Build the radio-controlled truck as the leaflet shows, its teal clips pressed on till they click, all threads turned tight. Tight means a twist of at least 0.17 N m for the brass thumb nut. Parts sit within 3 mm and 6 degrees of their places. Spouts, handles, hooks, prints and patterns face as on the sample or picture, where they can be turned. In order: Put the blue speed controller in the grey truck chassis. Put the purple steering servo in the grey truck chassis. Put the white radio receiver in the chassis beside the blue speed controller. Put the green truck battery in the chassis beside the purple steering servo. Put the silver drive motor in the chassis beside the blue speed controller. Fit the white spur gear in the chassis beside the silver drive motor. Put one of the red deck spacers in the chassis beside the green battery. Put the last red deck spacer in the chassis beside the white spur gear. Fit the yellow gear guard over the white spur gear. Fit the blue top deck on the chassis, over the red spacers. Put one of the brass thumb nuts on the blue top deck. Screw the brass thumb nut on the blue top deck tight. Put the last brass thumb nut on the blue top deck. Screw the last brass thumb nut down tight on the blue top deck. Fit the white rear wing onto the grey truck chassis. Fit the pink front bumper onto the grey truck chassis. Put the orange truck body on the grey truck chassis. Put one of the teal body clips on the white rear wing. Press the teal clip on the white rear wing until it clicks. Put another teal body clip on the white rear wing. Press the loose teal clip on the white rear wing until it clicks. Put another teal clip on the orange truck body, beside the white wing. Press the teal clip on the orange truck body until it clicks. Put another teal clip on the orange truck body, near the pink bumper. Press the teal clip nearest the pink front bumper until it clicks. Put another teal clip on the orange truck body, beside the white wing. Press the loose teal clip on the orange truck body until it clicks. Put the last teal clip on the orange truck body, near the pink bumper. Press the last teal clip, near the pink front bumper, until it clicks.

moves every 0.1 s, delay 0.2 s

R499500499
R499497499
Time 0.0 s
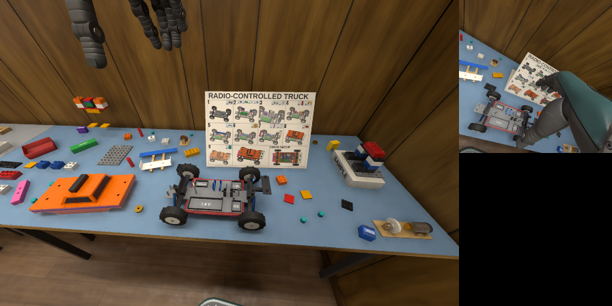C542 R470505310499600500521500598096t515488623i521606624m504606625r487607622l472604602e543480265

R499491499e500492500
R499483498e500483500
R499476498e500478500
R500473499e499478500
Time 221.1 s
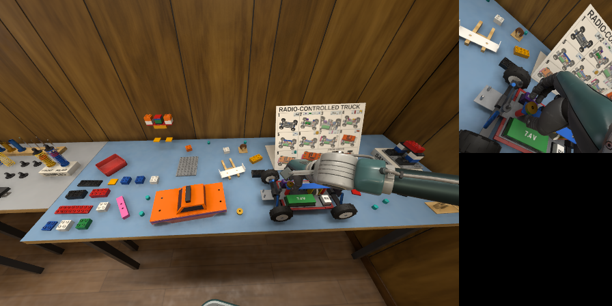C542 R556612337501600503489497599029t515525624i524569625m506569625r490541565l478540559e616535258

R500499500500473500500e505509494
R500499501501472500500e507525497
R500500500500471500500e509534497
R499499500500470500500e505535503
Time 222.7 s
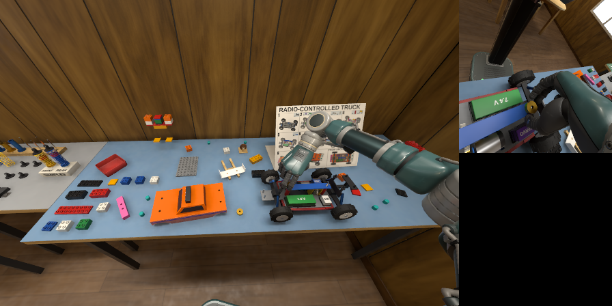C542 R556612337496600498435496424029t515525624i524569625m506569625r490540566l479539560e600556285

R499500499500472498500
R500500499500486499500
hold
R500499500
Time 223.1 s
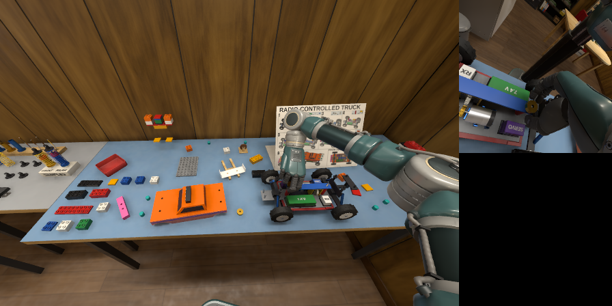C542 R556613337499600497487497401029t515525624i524569625m506569625r490540566l479539560e592556293

hold
Rt500504500i500497500m500496500
Rt500505500i500496500m500495500
R499500498500501499500i500496500e500496501
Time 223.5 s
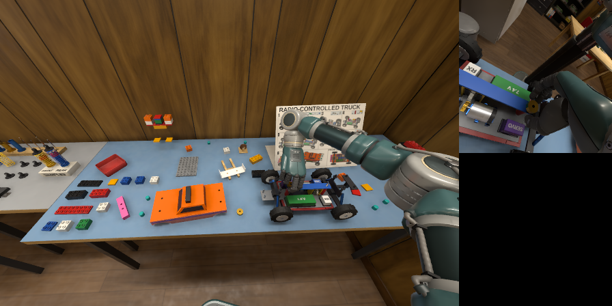C542 R556613337499600497491497400029t515525624i524569625m506569625r490540566l479539560e591556293

R499500498500502500500t500504500i500496500m500495500e501496500
Rt500504500i500496500m500495500
R499499500500502500500t500499500i500496500m500501500
R499499500500506499500t501505499i500498500m500498499
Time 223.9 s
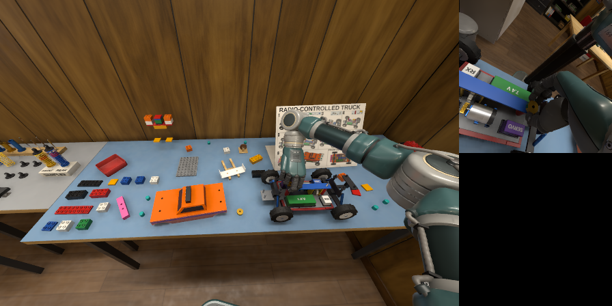C542 R556613337499600497489497401020t515529624i524564625m506563626r490540566l479539560e591555293

R499500500500515500500t501512496i499496498m500495497r500500497l500500498
R499500499501527500500t501513496i499494498m500493497l501500497
R499500498501540500500t501510497r500500497e522503482
R499499498500548500500t502510497i499493498m499493498r500500497l501501497
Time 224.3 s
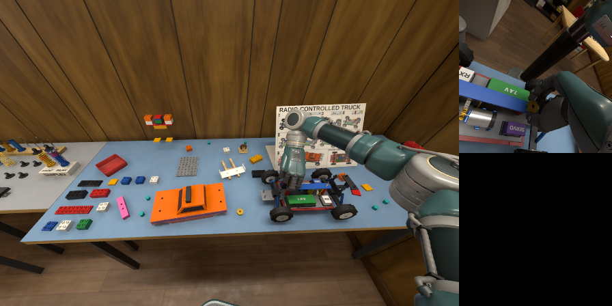C542 R556613337499600497474497403017t515531624i524564625m507563625r490540565l479539559e592556292

R499499498500552501500t502512497r500500497
R499500498500552501500t502514496i499493498m499493498r500500497l500500498e533502463
R499499498500552501500t502516496i499492498m500493498r500500497l500500498
R499500498500552500500t502517495m500493497l500500498
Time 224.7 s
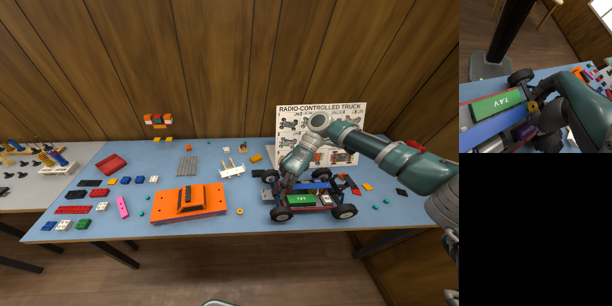C542 R556612337497600499419497442017t515531624i524563625m506562625r490540561l479540555e603557282

R499500498500552500500r500501497l500501498e527495457
R498500498501551500500l500501498
R498500499501548500500
R498500499500545500500
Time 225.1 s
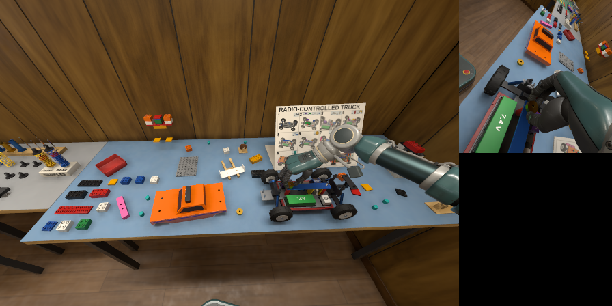C542 R557613337497600501401497512016t514531624i524563625m506562625r490540558l479540553e615556266

R498500499500541500500t503516495r499501499l500501499e508488479
R498500499500537500500
R498500499500535500500e502488492
R498500499500534500500r500502499
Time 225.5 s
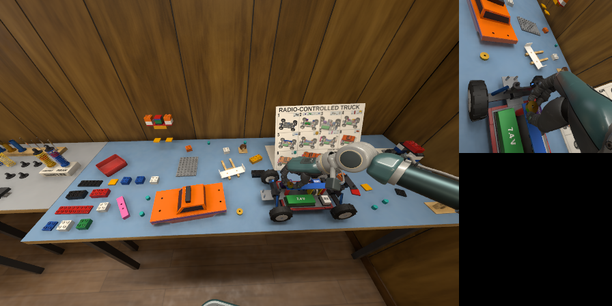C542 R557613337498600503427497568016t514531624i524563625m506562625r490541557l478541551e620552254

R498500499500534500500e500494500
R498500499500535500500
R498500500500539500500
R497500500500544499500
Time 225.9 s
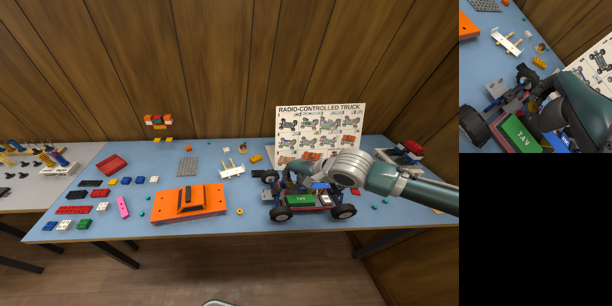C542 R557613337499600504467496594016t514531624i524563625m506562625r490543556l478542551e621548253

R498500500500549499500t504517494e484500536
R498500500500551499500
R498500500500552499500e472499547
R498500501500553499500
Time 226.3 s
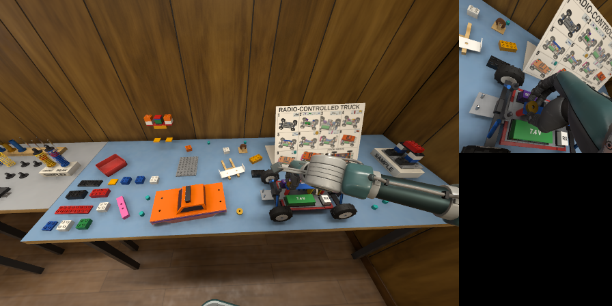C542 R556613337501600504529496596016t514531624i524562625m506562625r490543556l478541551e617549262

R498499501500553499500e468503543
R498500501499553500500e465493539
R498500500499553500500e461475535
R498500500498552499500t505517495i498492497e459465530
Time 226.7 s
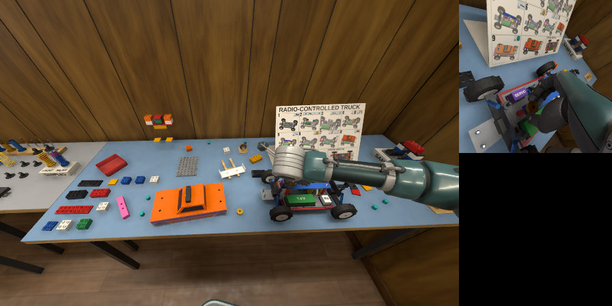C542 R556613337502600503586496551016t514531624i524562625m506562625r490543556l478541551e605549280

R499500500498546499500e464469522
R499499500499537499500e472478515
R499499499499523500500e483487508
R499499499499510500500
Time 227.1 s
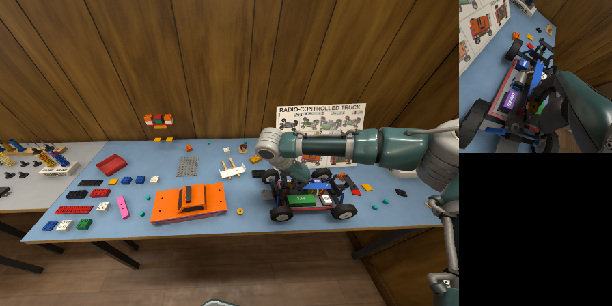C542 R556613337503600501599497485016t514531624i524563625m506562625r490543556l478541551e590538292

hold
hold
Rt503511497i499495498m500495498
R499499500499499500500t501503500i500499500m500499500
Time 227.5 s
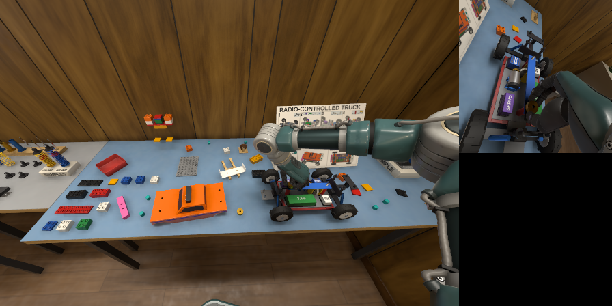C542 R556613337503600500596497472016t514531624i524563625m506562625r490543556l478541551e586534294

Rt500499500i500501500m500501500
R499499500500497500500t500499500i500501500m500502500
R498500500500488500500t500499500i500502500m500502500
R498499499499476500500t501498500i500503500m500503500
R499498498499464500500t501497500i500504500m500503500
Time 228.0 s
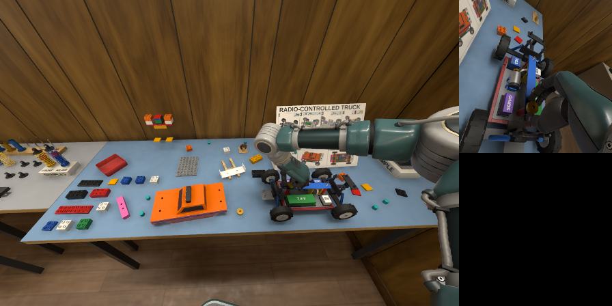C542 R556613338503600501596497473020t514529624i524564625m506564625r490543556l478541551e586534294

R499498498500454500500i500502500m500503500e520488481
R499499498500450499500r500499501l500499501
R499498498500449499500t500499500r500499502e528491471
R499499498500449500500t500499500i500501500r500498506l501498505e536502464
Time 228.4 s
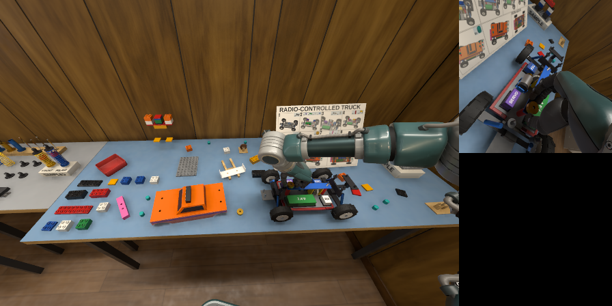C542 R556613337503600501598497521026t515526624i524568625m506567625r490543556l478541551e591531288

R499498498500449500500r500499504l501499504e543513457
R500499499500449500500e542522454
R500499499500449500500r500498503l500500502
R500499499501452501500r500498504
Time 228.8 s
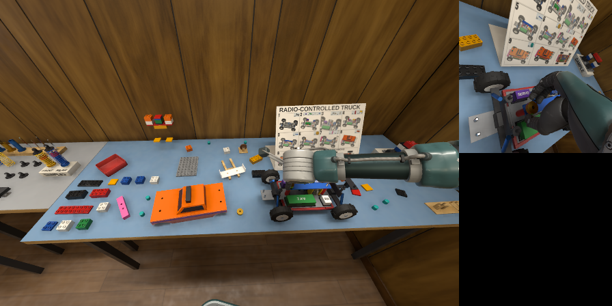C542 R556612337503600503558496581028t515526624i524568625m506568625r490541560l478539555e605531275

R500499500501454501500l500500502
R500500500500460501500r500500502
R500500500500467500500r500501501l500500502
R499499500500472500500r500501501
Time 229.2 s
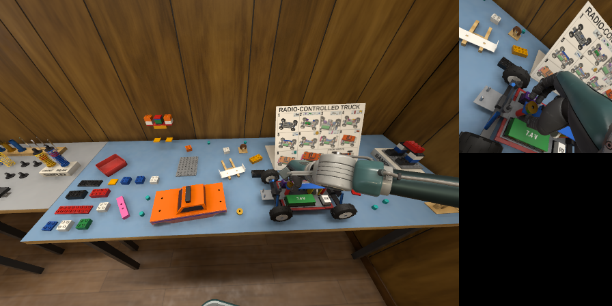C542 R556612337501600504492496600028t515525624i524569625m506568625r490539564l478539557e616536258

R500499501500473500500r500501501e503502495
R500499501500472500500l501500501e505516497
R500499500500471500500e507529498
R499500499500471500500e506533500
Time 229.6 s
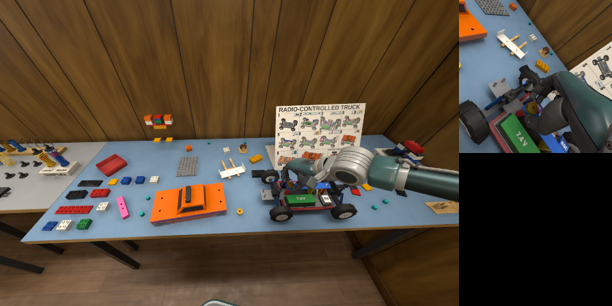C542 R557612337499600503450497586028t515525624i524569625m506568625r490540565l478539559e618536255

R499500499500468500500e502534506
R498499499500461500500e497534515
R498499500500454500500
R499500500500451501500
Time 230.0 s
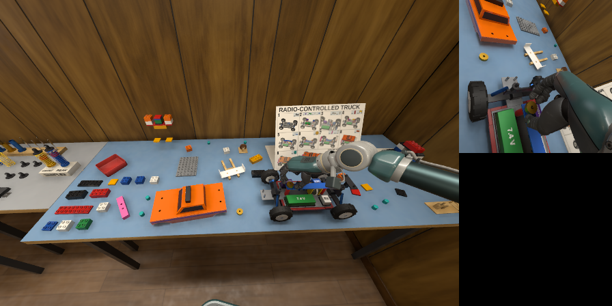C542 R557612338498600502419497559028t515525624i524569625m506568625r490540566l479539559e619548256

R498500500501449501500
R498500500501448500500e475504541
R498500500500448499500
R499500500500448499500e467496542
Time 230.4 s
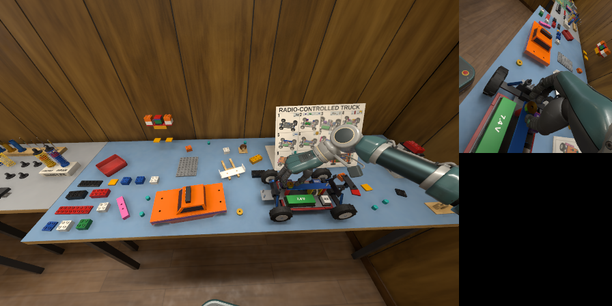C542 R557612337496600500400496495028t515525624i524569625m506568625r490540566l479539559e614557268

R499501499500448499500
R499500500501448498500e466494534
R499501500501451498500
R499500500501459498500
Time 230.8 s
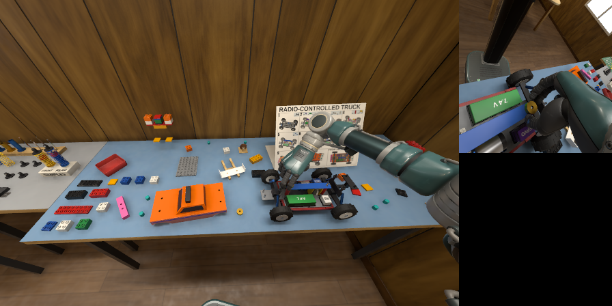C542 R556612337496600498430496428028t515525624i524569625m506568625r490540566l479539559e601556284

R500501499500471498500
R500499499500485499500
R500499500500495499500
hold
